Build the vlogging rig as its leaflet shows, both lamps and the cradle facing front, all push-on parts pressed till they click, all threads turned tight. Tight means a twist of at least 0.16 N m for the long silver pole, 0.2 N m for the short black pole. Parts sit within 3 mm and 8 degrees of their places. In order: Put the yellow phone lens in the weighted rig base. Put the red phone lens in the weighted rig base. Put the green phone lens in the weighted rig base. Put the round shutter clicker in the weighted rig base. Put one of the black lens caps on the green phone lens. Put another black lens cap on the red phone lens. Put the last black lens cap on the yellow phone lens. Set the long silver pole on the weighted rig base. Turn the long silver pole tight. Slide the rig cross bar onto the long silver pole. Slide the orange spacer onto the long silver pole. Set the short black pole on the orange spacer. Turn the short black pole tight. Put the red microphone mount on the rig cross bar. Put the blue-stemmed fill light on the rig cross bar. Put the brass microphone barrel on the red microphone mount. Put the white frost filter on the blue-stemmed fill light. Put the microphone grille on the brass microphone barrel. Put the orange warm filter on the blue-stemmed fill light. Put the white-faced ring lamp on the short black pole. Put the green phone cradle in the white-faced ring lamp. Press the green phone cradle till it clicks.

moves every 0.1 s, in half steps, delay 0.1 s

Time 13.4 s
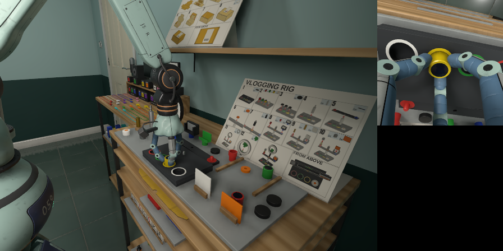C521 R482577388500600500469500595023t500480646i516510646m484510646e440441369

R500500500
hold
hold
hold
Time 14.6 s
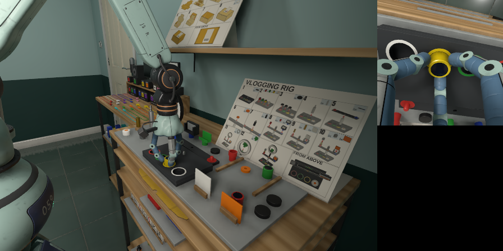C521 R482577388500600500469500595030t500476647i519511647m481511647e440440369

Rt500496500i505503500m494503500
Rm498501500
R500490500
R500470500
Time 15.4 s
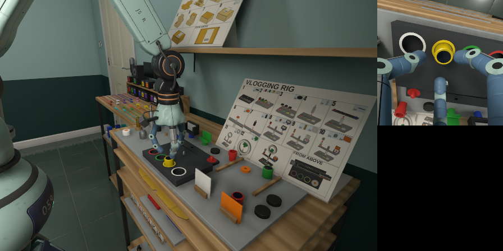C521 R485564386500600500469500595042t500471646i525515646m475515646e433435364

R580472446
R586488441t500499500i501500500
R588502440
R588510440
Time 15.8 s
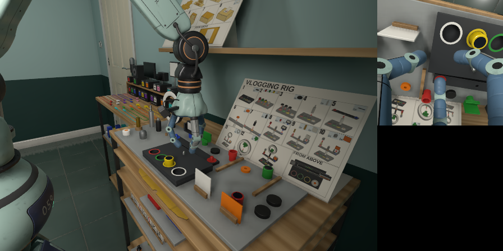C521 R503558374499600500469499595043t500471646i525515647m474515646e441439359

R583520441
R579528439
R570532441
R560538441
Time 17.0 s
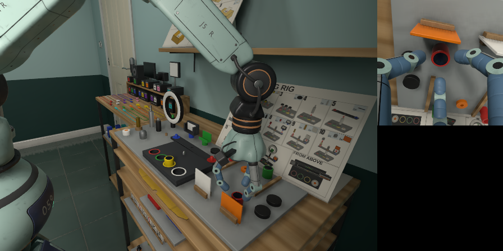C521 R528573349499600500469500595044t500470646i526515647m474515646e460456349

R498516501
R498530501t500504500i496498500m504498500
R500530500
R500524500t500504500i496498500
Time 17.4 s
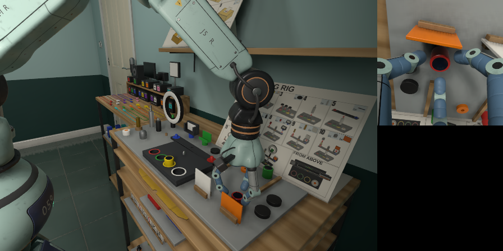C521 R527578349499600500469500595038t500473646i524514647m476513646e462459349

R500514500t500504500i496498500m504498500
Rt500504500i496498500m504498500
Rt500504500i496498500
Rt500504500i496497500m504498500
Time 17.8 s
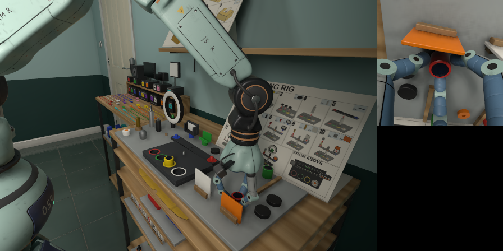C521 R527580349500600500469500595029t500478646i519511647m481511646e462460350

Rt500504500i496497500m504498500
Rt500503499i496497498m504498498
Rt500511495i486492492m514492493
Rt500518491i477487485m523487486
R500496500t500521489i474485483m525485484
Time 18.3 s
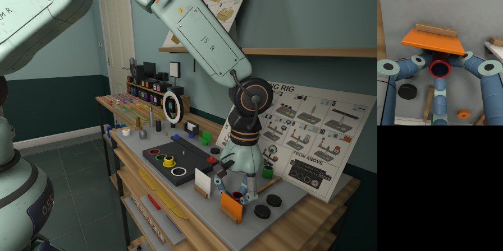C521 R527580349499600500469500595024t500480646i517510646m482510646e462460350

R500480500i475486484
R500460500
R498432501t500519490
R494412505
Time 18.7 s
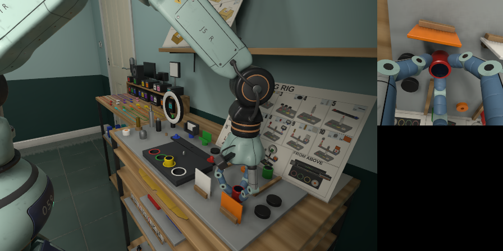C521 R527571349500600500469500595024t500480646i517510646m483510646e459455350

R484402515
R472408526
R457420543
R443442557
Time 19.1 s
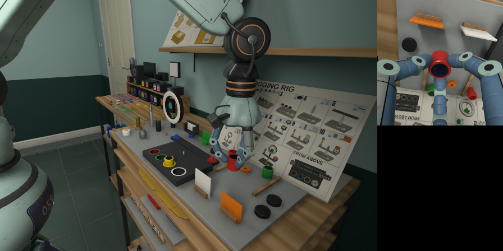C521 R522551355500600500469500595024t500480646i517510646m483510646e447443352

R431468568
R427492572
R427512572
R428524571
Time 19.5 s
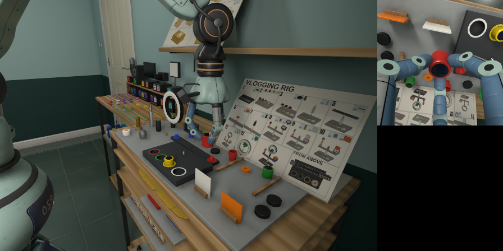C521 R506548370500600500469500595024t500480646i517510646m483510646e436435357

R430532569
R430536569
R430542569
R432544565i476485485
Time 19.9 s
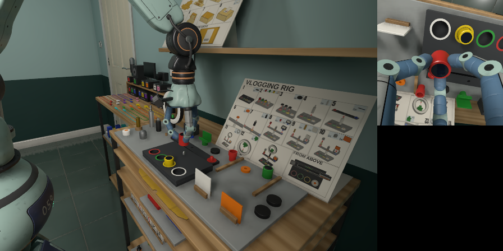C521 R490556385500600499469501595024t500480646i517510646m483510646e432433363

R433546564
R435546566
R438546563
R443542557
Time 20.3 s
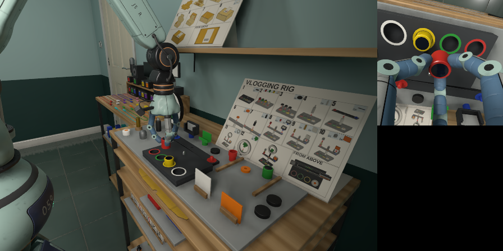C521 R476567399500600499469501595024t500480646i517510646m483510646e431435371

R455530543
R466520531
R479512522
R485508514
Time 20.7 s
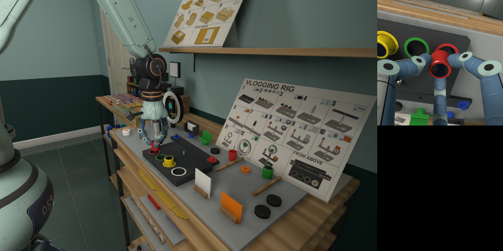C521 R468572407500600499469500595024t500480646i517510646m483510646e431437376

R492504509
R497500502
hold
hold
hold
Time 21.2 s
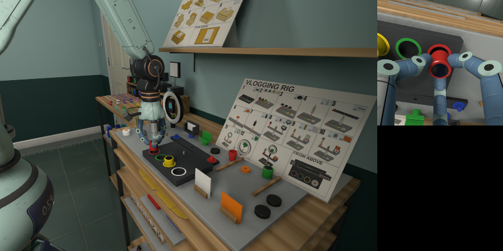C521 R467572408500600500469500595024t500480646i517510646m483510646e431437376

R503504500
R503508500
R502510499
R502510499
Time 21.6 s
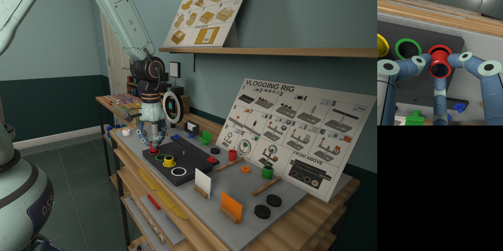C521 R467573408500600500469500595024t500480646i517510646m483510646e432438377

R500510500
R500510500
R500510500
R500512500
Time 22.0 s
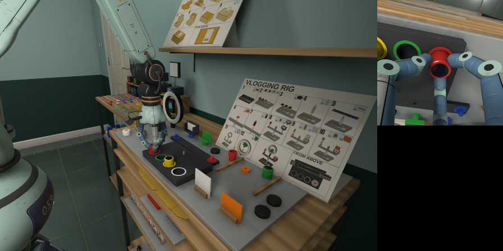C521 R467576408500600500469500595024t500480646i517510646m483510646e433439378

R500512500
R500510500
R500500500
hold
hold
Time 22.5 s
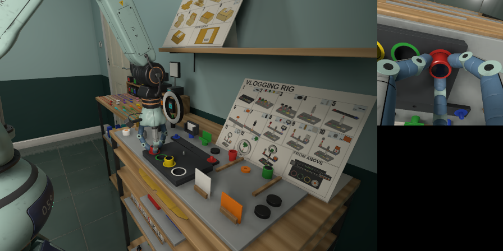C521 R467577408500600500469500595024t500480646i517510646m483510646e434440378

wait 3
R500500500t500517491i479486487m522487486
R500498500t500508497i490493495m511494495
Rt500499500i500501500m499500500
Rt500498500i502502500m498501500
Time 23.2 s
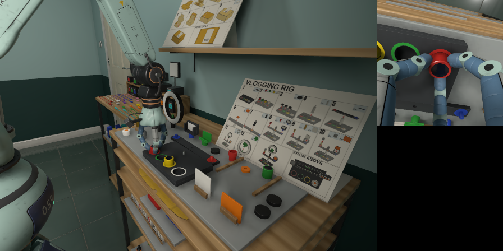C521 R467577408500600500469500595025t500479646i517510646m483510646e433439378

Rt500496500i503502500m496502500
Rt500493500i506503500m494503500
Rt500493500i506503500m494503500
Rt500496500m496502500
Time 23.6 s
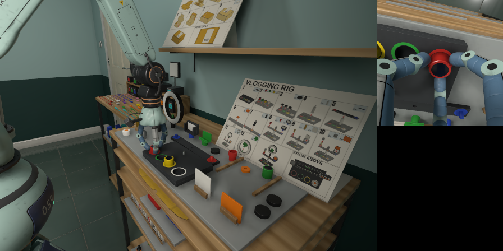C521 R467577408500600500469500595035t500474646i522513646m478513646e433439378

R500494500
R500478500
R508456497
R531436484502502499500
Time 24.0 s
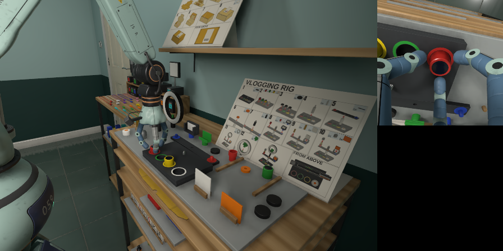C521 R468573408500600500469500595042t500471646i525515646m475514646e431437376

R557432469503504498500t500499500m499501500
R586450454503508498500
R608472447500510497500
R615490446500510497500
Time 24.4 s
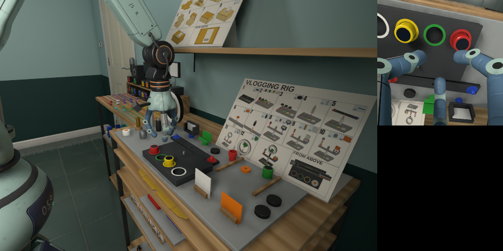C521 R482561400501600502473498596043t500470646i525515646m474515646e432435368

R618502447502508496500i501500500
R618510449502508496500
R619516454500508497500
R622520459500508497500
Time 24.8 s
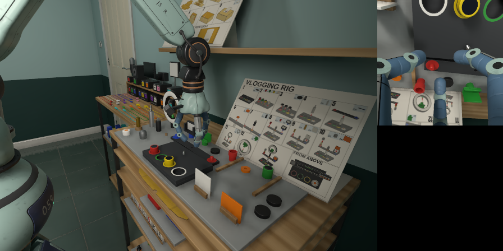C521 R508562389503600503479497598044t500470646i526515646m474515646e446444365

R620524463502508496500
R622528469502506496500
R622532474500504497500
R609532484
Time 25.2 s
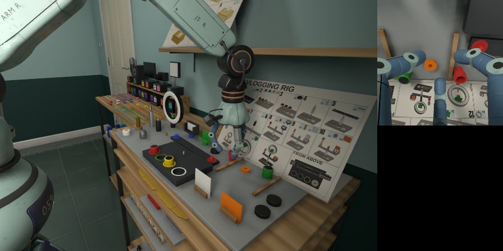C521 R535567381504600504484496599044t500470646i526515646m474515646e462462363

R594530493500502497500
R568524500
R547516502
R532510503
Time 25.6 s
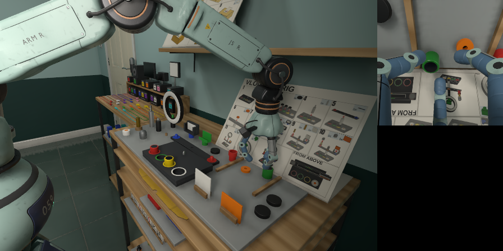C521 R553572379504600504485496599044t500470646i526515646m474515646e471480362

R521508504
hold
R503502500
hold
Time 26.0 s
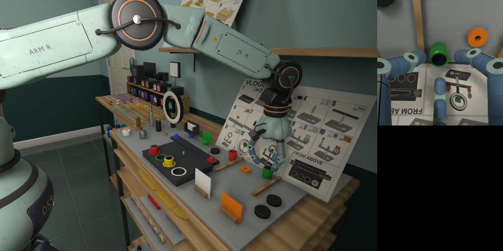C521 R557574380505600504485496599044t500470646i526515646m474515646e473484362

hold
R501514502496500505500
R503528500492500509500t500504500i496498500m503498500
R503530500493500508500
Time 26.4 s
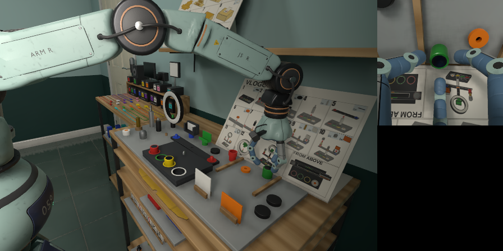C521 R557577379501600501485499599043t500471646i525514646m474515646e474490363

R500522500
R500510500498500501500t500504500i496498500m503498500
Rt500504500i496498500m503498500
Rm503498500
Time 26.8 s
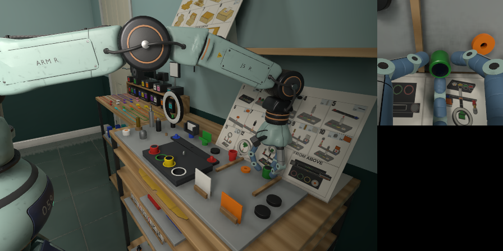C521 R557580379499600500485500599033t500476646i521512646m478512646e475494364

R500500500t500504500i496498500m503498500
Rt500504500i496498500m503498500
Ri496498500m504498500
Rt500503499i495497498m505498498
Rt500511495i486491492m515492493
R497500500t500518491i477486485m523487486
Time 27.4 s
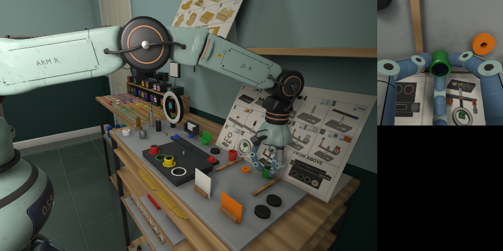C521 R557580379499600500485500599026t500479647i518510647m481511646e475494364

R486488498t500520489i475485483m525486484
R472472496i475486484
R444460496
R421454496
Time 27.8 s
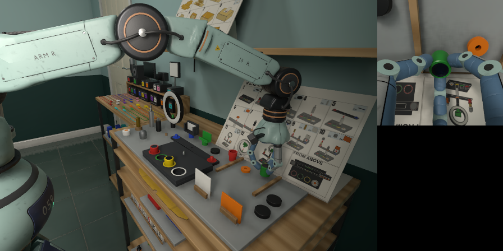C521 R553576379500600500485500599024t500481645i517510646m482510645e471480363

R407452501
R401458509
R398464516
R398472521
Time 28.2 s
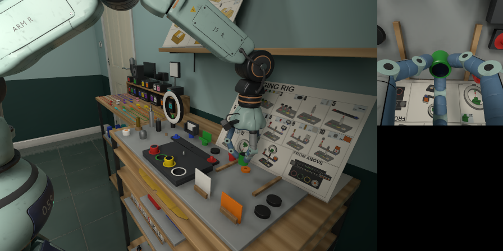C521 R532566380500600500485500599024t500481645i517510646m482510645e458456364

R396480530
R399488536
R402496543
R404504546
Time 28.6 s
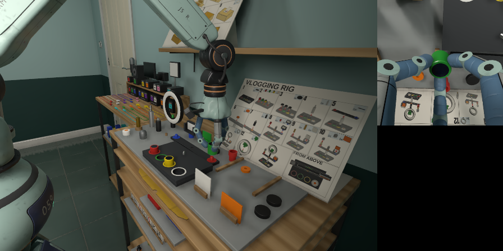C521 R510562387500600500485500599024t500481645i517510646m482510645e444443366

R403512547
R404518546
R411526541
R418530531
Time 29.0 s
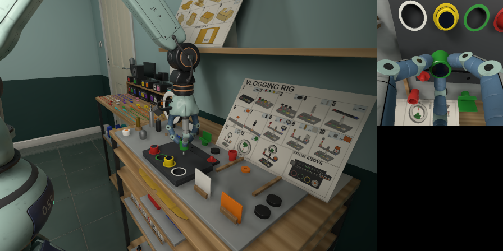C521 R489565397500600499485501599024t500481645i517510646m482510645e436438370

R435528515
R454522500
R473516491
R483510488
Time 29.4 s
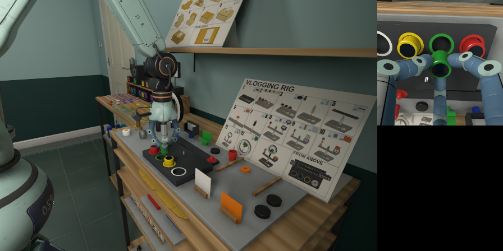C521 R476571399500600499485501599024t500481645i517510646m482510645e434437372

hold
R499502498
hold
R500500500
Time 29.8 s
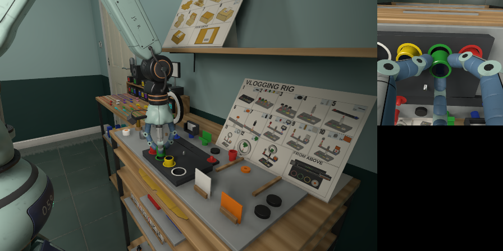C521 R475572398500600500485500599024t500481645i517510646m482510645e434437372

hold
R500504500
R500508500
R502510499
R502510499
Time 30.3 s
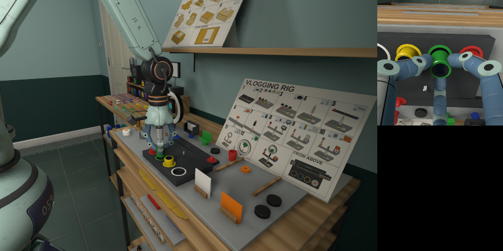C521 R474573398499600500485500599024t500481645i517510646m482510645e435438372

R501510502
R500510500
R500510500
R500510500
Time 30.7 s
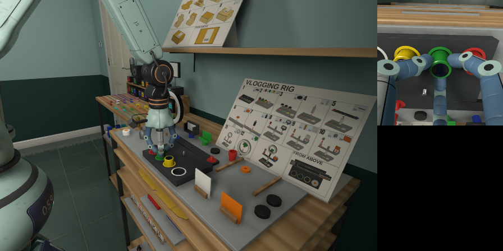C521 R475575398500600500485500599024t500481645i517510646m482510645e436439373

R500510500
R500510500
hold
R500500500
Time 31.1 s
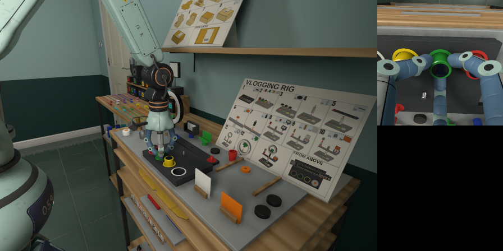C521 R475577398500600500485500599023t500481645i517510646m482510645e437440373

hold
hold
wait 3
R500500500t500509496i486492493m512492494
R500498500t500501500i499500500m501500500
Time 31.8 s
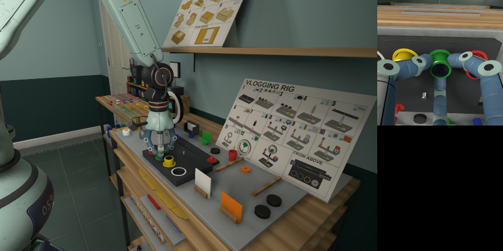C521 R475577398499600500485500599024t500481645i517510646m482510645e437440373

Rt500498500i502501500m498501500
Rt500496500i504502500m497502500
Rt500493500i506503500m495503500
Rt500493500i507504500m494504500
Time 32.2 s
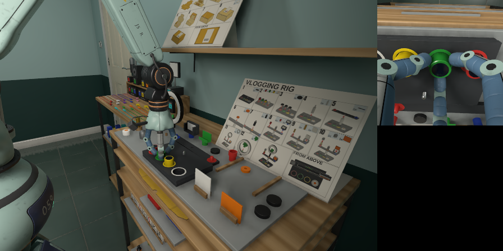C521 R475576398500600500485500599032t500476646i521512646m479512646e436440373

Ri505503500m496502500
Ri502501500
R500492500t500499501m500500501
R500480500
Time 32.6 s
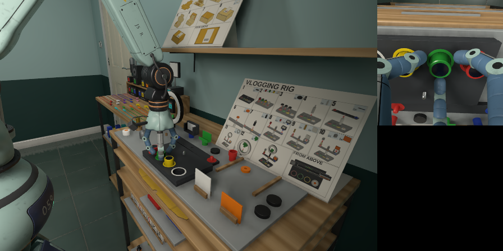C521 R475576398500600500485500599042t500471646i525514646m475514646e436439373

R500472500
R500470500
R500480500
hold
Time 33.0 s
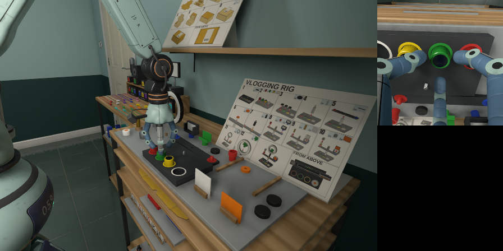C521 R475570398500600500485500599042t500471647i525514646m475514647e433436371

hold
hold
Rt500494502i506503502m494503502
Rt500477505i520511505m480512504
Rt500460503i535520503m465521503
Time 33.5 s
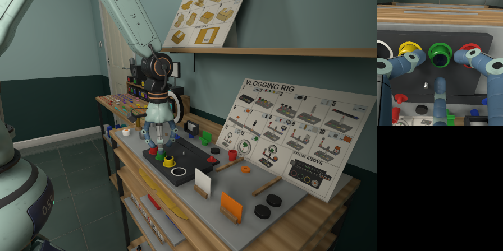C521 R475570398500600500485500599056t500463649i531518649m469518649e433436371

Rt500460499i539523499m461523498
Rt500468495i529517495m471517495
hold
hold
